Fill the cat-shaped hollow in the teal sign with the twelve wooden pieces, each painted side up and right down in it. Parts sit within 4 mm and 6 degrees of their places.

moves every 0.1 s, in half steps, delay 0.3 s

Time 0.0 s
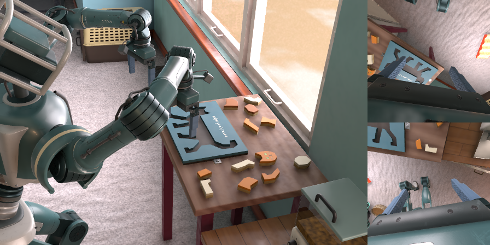C535 R502698531500600500562500422110e481641458 L467703612501600500438500578110e396661633

hold
R500498500 L500496500
R500490500e500488500 L500488500e500488500
R500478500e500476500 L500478500e500476500
R500466500e500466500 L500468500e500466500
R500458500e500462500 L500460500e500462500
R500450500e498458499 L500450500e501456498
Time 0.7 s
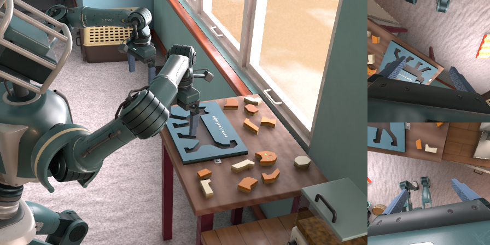C535 R502696531500600500562500422110e481640459 L467701612501600500438500579110e396660633

R500452500e498458499 L500452500e501456498
R500458500e500458500 L500456500e500458500
R500458500e500458500 L500458500e500458500
R500458500e500458500 L500458500e500460500
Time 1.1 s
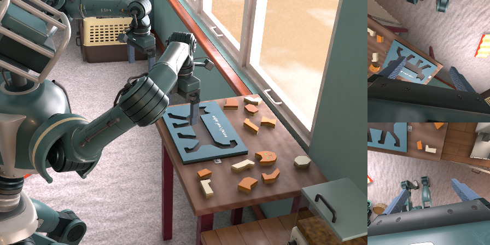C535 R502687531500600500562500422110e481632459 L467692612501600500438500579110e396652633

R500460500e500458500 L500460500e500460500
R500460500e500458500 L500462500e500460500
R500458500e500458500 L500460500e500458500
R500458500e500458500 L500458500e500458500
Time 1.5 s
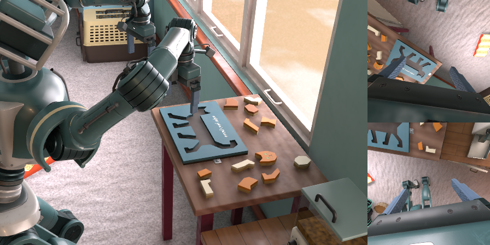C535 R502677531500600500562500422110e481623459 L467682612501600500438500579110e396642633

R500460500e500460500 L500458500e500458500
R500458500e500460500 L500458500e500458500
R500460500e500460500 L500460500e500460500
R500462500e500460500 L500462500e500462500
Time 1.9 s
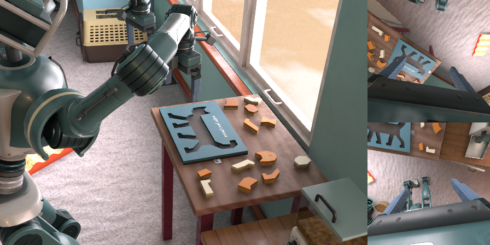C535 R502668531500600500562500422110e481613459 L467673612501600500438500578110e396633633

R500464500e500460500 L500464500e499462502
R500462500e500460500 L500462500e500460500
R500460500e500460500 L500460500e500460500
R500462500e500462500 L500462500e500462500
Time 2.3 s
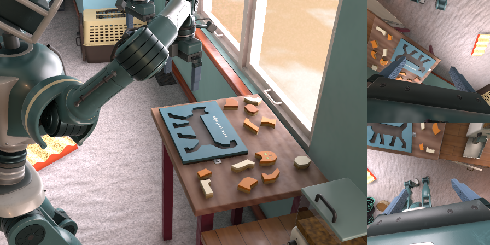C535 R502659531500600500562500422110e481604459 L467664612501600500438500579110e396624633

R500466500e502462501 L500466500e499464502
R500476500e504466499 L500476500e499466504
R500486500e502478499 L500486500
R500496500
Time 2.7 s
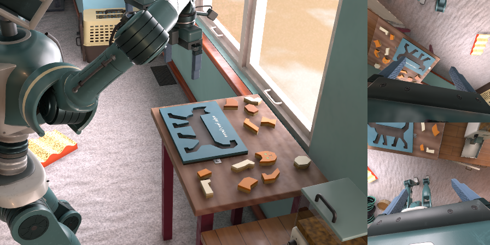C535 R502651531500600500562500422110e481596459 L467656612501600500438500579110e396616633

hold
hold
hold
hold
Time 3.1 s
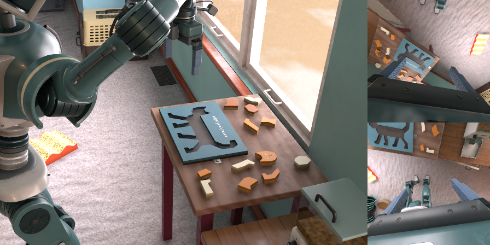C535 R502648531500600500562500422110e481591458 L467654612501600500438500578110e396611634

B500500499
B501501494
B503503487
B505505479
B507506472
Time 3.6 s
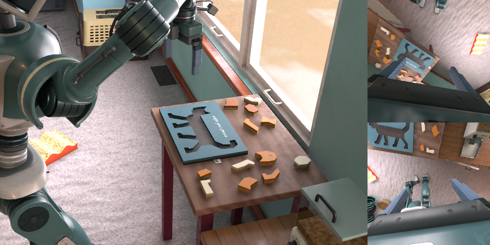C535 R502648531500600500562500422110e481591458 L467653612501600500438500579110e396611634

B509507465
B510509459
B512510452
B513511446
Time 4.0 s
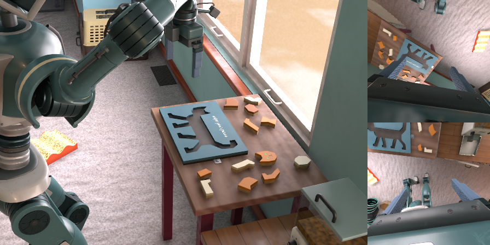C535 R502648527500600500557500418110e478591456 L472653609501600500443500582110e403611635

B514512441
B516513436
B517514431
B518514428
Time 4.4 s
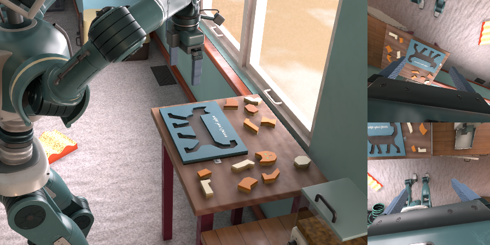C535 R504648516500600500545500411110e469591450 L486653603501600500455500589110e421611638

B519515425
B520515421
B520516418
B520516418
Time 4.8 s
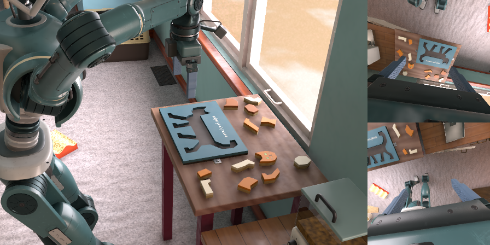C535 R503648501500600500526500403110e455591443 L503653590501600500475500597110e447611638

B521517417
B521517417
B520516418
B520516418
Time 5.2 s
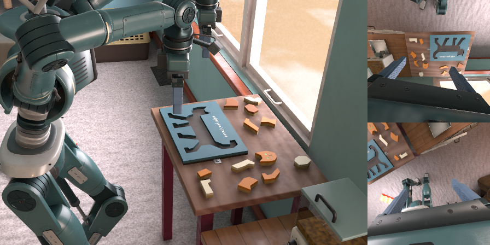C535 R498648484500600500501500400110e437591439 L519653570501600500499500600110e477611630

B520516420
B519515424
B518514426
B517514430
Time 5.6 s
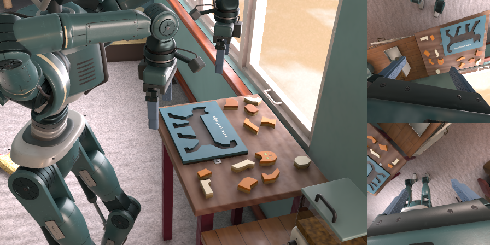C535 R488648469500600500476500403110e418591440 L531653546501600500524500597110e505611615

B517514434
B515513438
B514511443
B512510450
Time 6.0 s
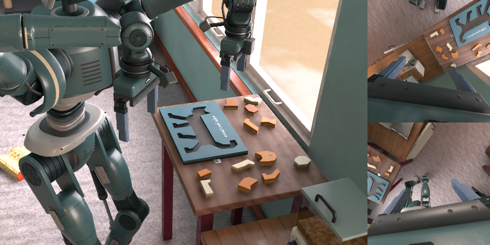C535 R476648457500600500455500411110e402591445 L535653522500600500545500589110e526611596

B511509455
B509508463
B508507469
B506505476
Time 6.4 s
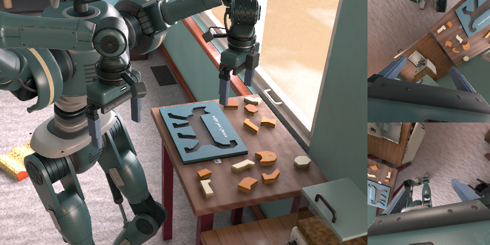C535 R466648450500600500440500420110e391591451 L535653504500600500560500580110e539611578

B504503483
B502502491
hold
hold
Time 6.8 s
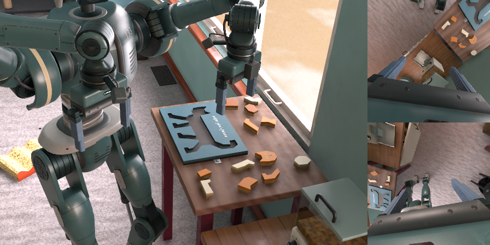C535 R460648447500600500432500427110e385591456 L534653494500600499568500573110e545611567

hold
hold
L503506505500500500461
L507518512
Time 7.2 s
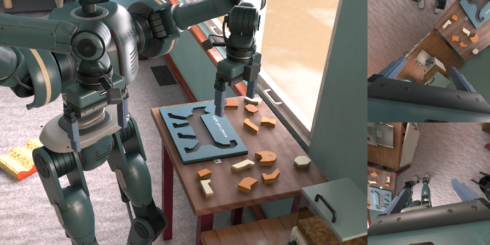C535 R459648446500600500431500428110e384591456 L534653492500600499569500572110e546611565

L515544527500496500500
L521568544500494500500
L527590556500494500500
L533602564500494500500
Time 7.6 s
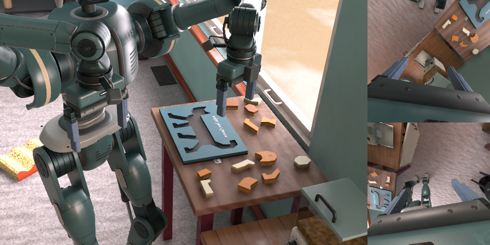C535 R459648446500600500431500428110e384591456 L534655493500600499569500572096e546612567

L532608568500494500500e526544568
L531606565502492501500
L530604563502492501500
L530606561500492500500
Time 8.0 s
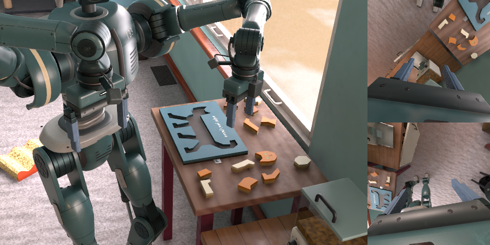C535 R459648446500600500431500428110e384591456 L540673504501600499566500575071e554621579

L531606559500494500500
L528608560500494500500
L527606556500492500500e501538540
L526606553500492500500
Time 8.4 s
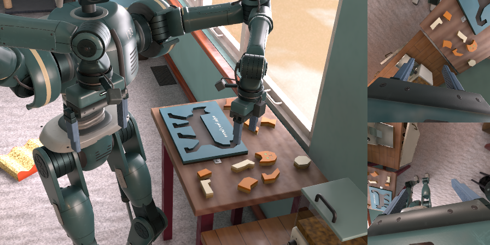C535 R459648446500600500431500428110e384591456 L547697518500600499561500579071e557631592

L525604549500494500500
L523604548500494500500
L522606546500492500500
L519604541500492500500
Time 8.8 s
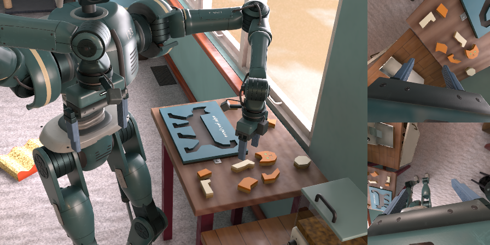C535 R459648446500600500431500428110e384591456 L554721530500600500557500582071e558641601

L515594534501494498500e499530496
L512578524501496498500
L507550512500496500500
L503526505
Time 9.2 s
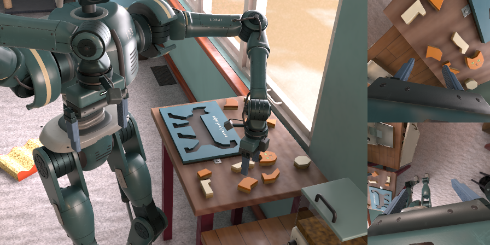C535 R459648446500600500431500428110e384591456 L559744540499600500552500585071e558650604

L500508500
L500502500
hold
hold
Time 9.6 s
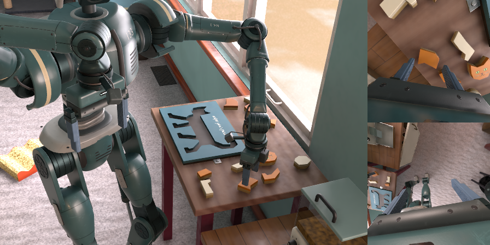C535 R459648446500600500431500428110e384591456 L560756543500600500550500587071e557655602

hold
L504512495500498500500
L507524492500496500500
L504530495
L503530497
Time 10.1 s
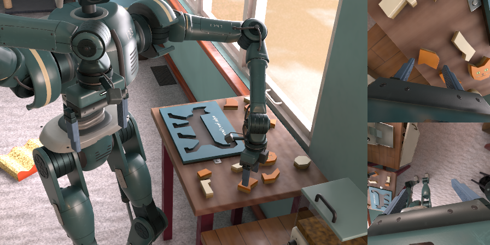C535 R459648446500600500431500428110e384591456 L561757543500600500549500587071e557655602

L501524498
L500516500
hold
hold
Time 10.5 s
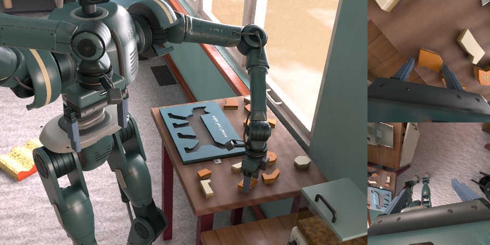C535 R459648446500600500431500428110e384591456 L562763542500600500548500588071e557659599

L500500500501500498481
hold
L500500500500500500500
hold
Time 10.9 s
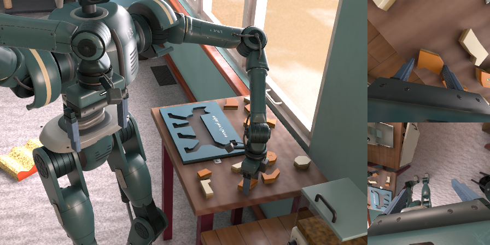C535 R459648446500600500431500428110e384591456 L562764542500600500548500588071e557660598

hold
hold
L500490500500500500495
L500478500
L500464500
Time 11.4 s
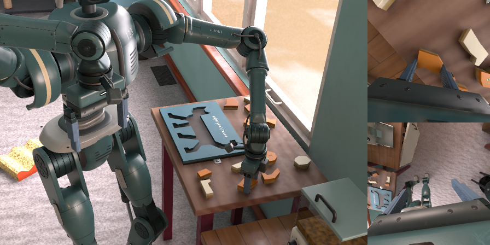C535 R459648446500600500431500428110e384591456 L562765542500600500548500588056e557660598

L497456503500496500500
L491456518500482500500
L481462536500464500500
L467474563500442500500
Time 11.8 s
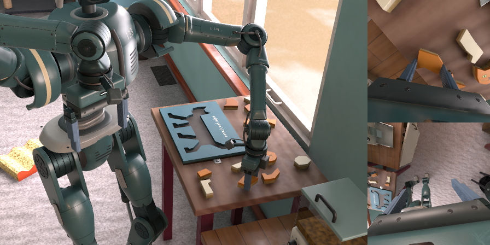C535 R459648446500600500431500428110e384591456 L561760542500600500548500588056e557657600

L457486583500424500500
L449496596500414500500e468492589
L447500597500410500500
L444500598502408501500
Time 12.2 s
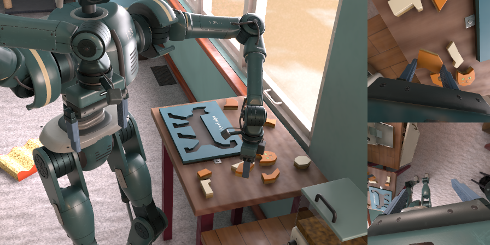C535 R459648446500600500431500428110e384591456 L557752550501600500523500597056e556653611

L447500597502408501500
L446500599500406500500
L446500599500408500500
L448498599500408500500
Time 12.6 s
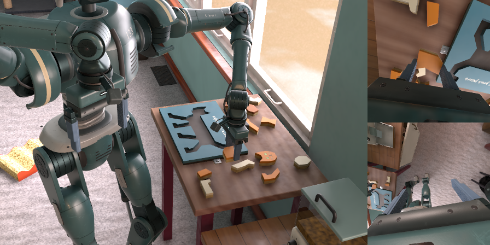C535 R459648446500600500431500428110e384591456 L546751571500600500458500591056e547652632

L449500598500410500500
L447502595502410501500
L451502588502416501500e439460538
L463506570502434501500e460466522
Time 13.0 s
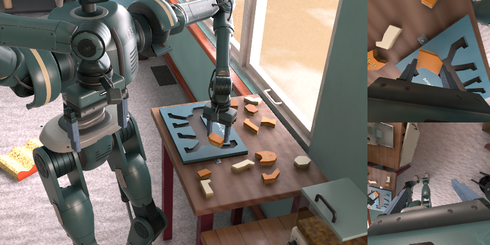C535 R459648446500600500431500428110e384591456 L535751593500600500409501543056e532647650

L475510549500456500500e476480512
L488512526500476500500
L495512509
L499510502
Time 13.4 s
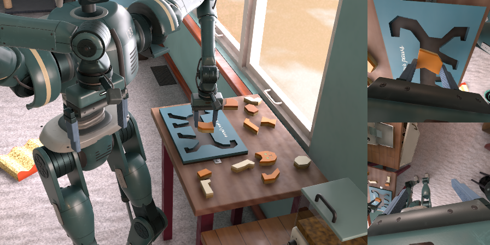C535 R458648446500600500431500428110e384591456 L525752612500600500401500484056e519639659

L500506500500500500500
L501504498e509498496
hold
hold
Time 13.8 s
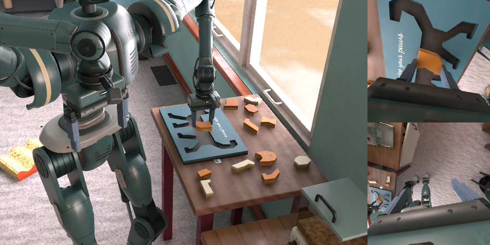C535 R459648446500600500431500428110e384591456 L524755616500600500404500473056e519639659

hold
hold
L500500500500498500500
L501502502501496498500
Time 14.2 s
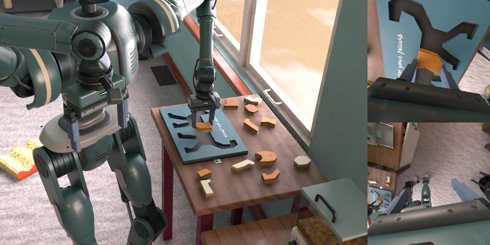C535 R459648446500600500431500428110e384591456 L524755615500600500404500473056e520639658

L501506502501496498500
L500510500
L500510500e518504489
L500510500
L500512500
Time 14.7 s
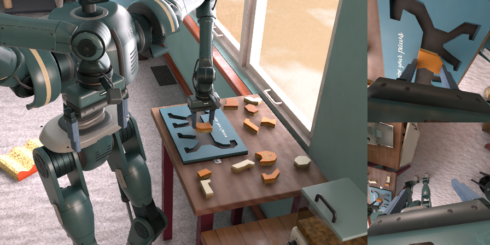C535 R459648446500600500431500428110e384591456 L524756616501600500404501471056e520639658

L500512500
L500510500
L501510498
L501510498e516506488
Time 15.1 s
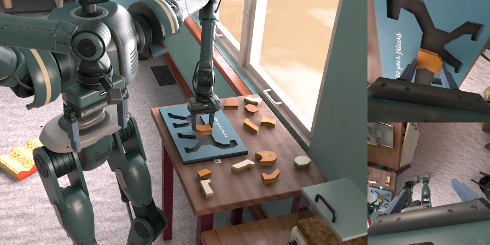C535 R459648446500600500431500428110e384591456 L524759616501600500404501471056e523640656

L500510500e515502490
L499510502e513504491
L500510500e510506493
L500508500e510502493
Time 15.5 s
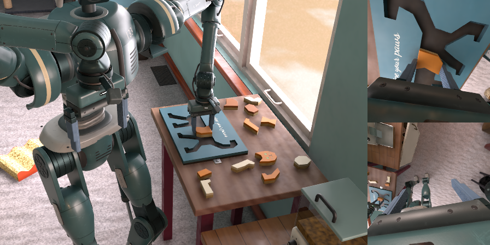C535 R459648446500600500431500428110e384591456 L524761615501600500404501471056e526642655

Le505502497
L500500500
hold
hold
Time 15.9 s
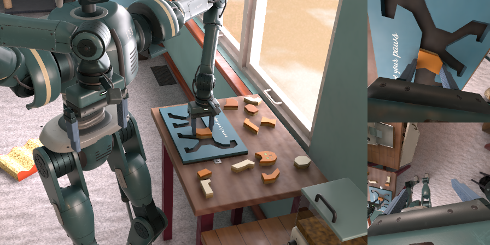C535 R459648446500600500431500428110e384591456 L524763616501600500404501471056e528643653

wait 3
L500500500500500500510
L500500500498500499507
hold
L500500500500500500500
hold
hold
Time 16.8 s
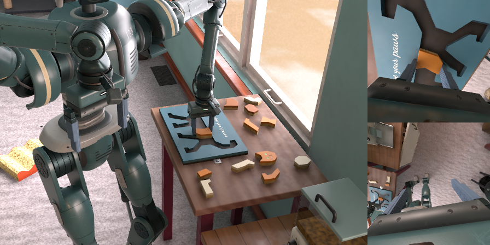C535 R459648446500600500431500428110e384591456 L524763616501600499404501471056e528643653

L500496500
L500488500
L502480499500502500500
L508472494500508500500
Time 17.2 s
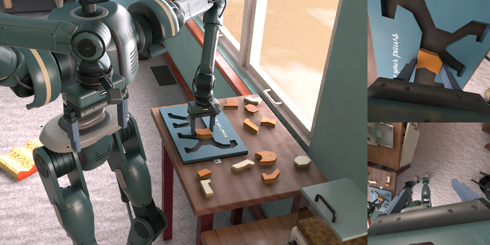C535 R459648446500600500431500428110e384591456 L524763616501600499404501471063e528643653

L523472484500520500510
L551478469500542500500
L579488452500564500500
L597496441500580500500
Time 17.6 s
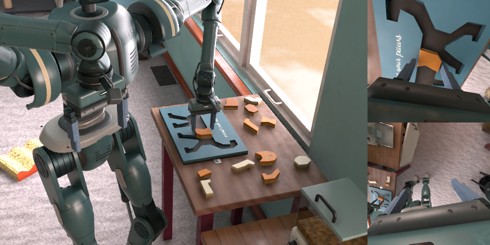C535 R459648446500600500431500428110e384591456 L525758615501600499404501473063e526640655

L605500433499588502500
L608502429499592502500
L608504429500592500500
L610506430500594500500
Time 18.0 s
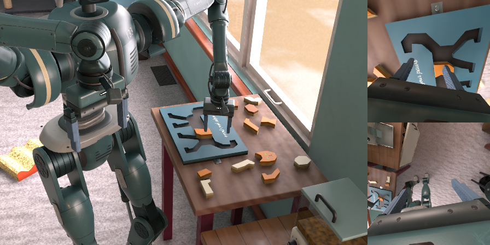C535 R459648446500600500431500428110e384591456 L540755605501600499401501517073e530642652

L602508436500588500500
L592510443500578500500e540534441
L574510455500564500500e535524444
L546506470499540498500
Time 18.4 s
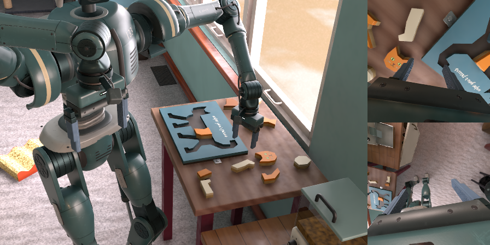C535 R459648446500600500431500428110e384591456 L564756590499600500435500576073e540652641

L520506487501520498500
hold
hold
hold
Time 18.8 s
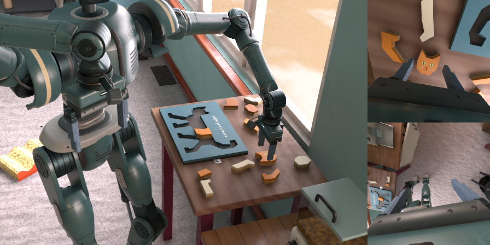C535 R459648446500600500431500428110e384591456 L579758579499600500476500597073e547658630

hold
hold
L501510502498498499500
L501520502
L501524502
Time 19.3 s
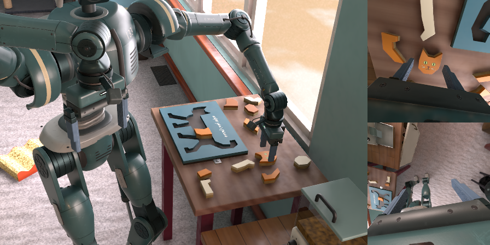C535 R459648446500600500431500428110e384591456 L580758579500600500479500598073e548658629

L502524501
L500520500
L500514500
hold
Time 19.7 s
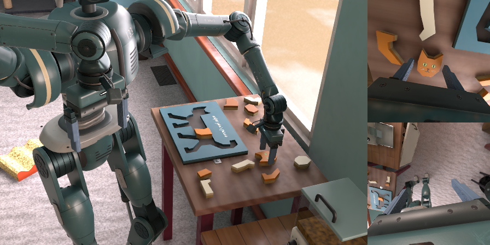C535 R459648446500600500431500428110e384591456 L581762579500600499478500598073e548660628

hold
L500500500500498500481
hold
hold
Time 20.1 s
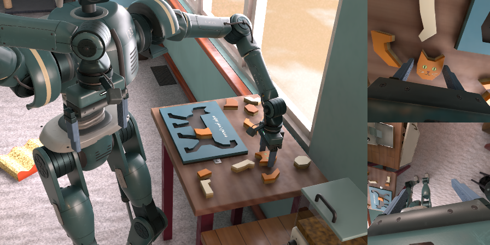C535 R459648446500600500431500428110e384591456 L581765579500600499478501598073e548661627

hold
hold
hold
hold
hold
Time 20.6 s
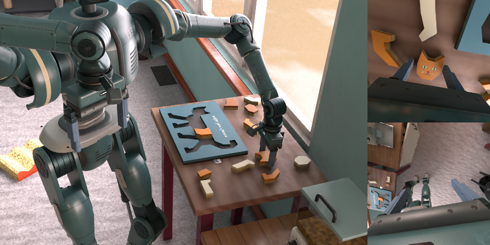C535 R459648446500600500431500428110e384591456 L581765579500600499477501597073e548661627

hold
L500500500500500500495
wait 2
L500490500
L500480500
L500468500
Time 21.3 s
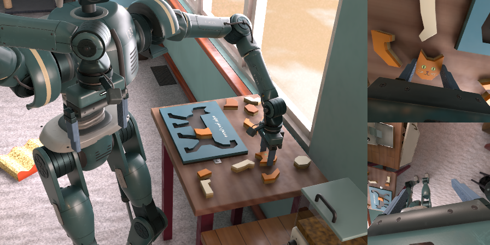C535 R459648446500600500431500428110e384591456 L581765579500600499477501597058e548661627

L497458503500496500500
L490456514500484500500
L480462525500468500500
L467476542500446500500
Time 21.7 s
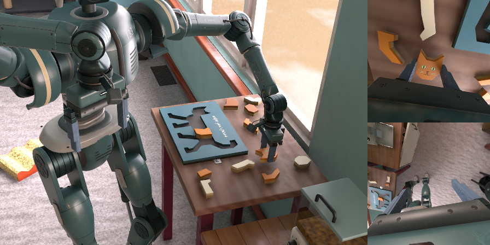C535 R459648446500600500431500428110e384591456 L580759579500600499477501597058e548659629

L456488558500428500500
L449496568500418500500
L447498568500414500500
L447500568501414498500
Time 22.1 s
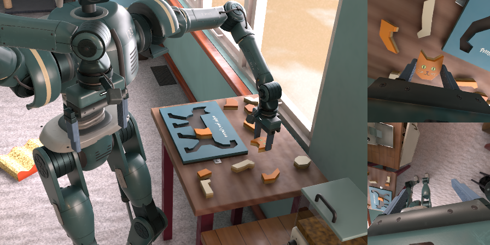C535 R459648446500600500431500428110e384591456 L575752587500600499448501586058e544654637

L446500570500412500500
L449500568500412500500
L446500570500412500500e456466535
L447498568500414500500
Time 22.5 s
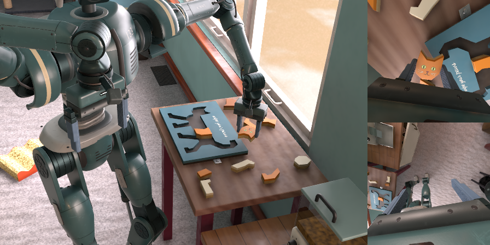C535 R459648446500600500431500428110e384591456 L564752602501600499407501537058e535646647

L447498568500412500500
L446500570502412501500
L446500570500412500500e453472524
L446500570500414500500e449476525
